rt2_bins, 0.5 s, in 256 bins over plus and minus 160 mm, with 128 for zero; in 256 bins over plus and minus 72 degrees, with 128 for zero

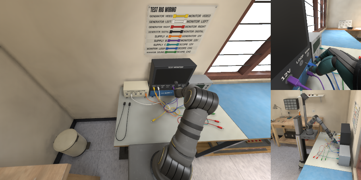R 585 -287 135, 73 -2 -68, -3 -100 0, 2, tips 16 29 105, 13 49 106, 5 38 52. Base. Head -3 45. Camera 21 154 718, 71 -4 -71, -5 -100 0

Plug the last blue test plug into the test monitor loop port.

0 135 128 128 128 133 134 255 127 128 128 128 128 128 128 128 128 128 128 128 128 128
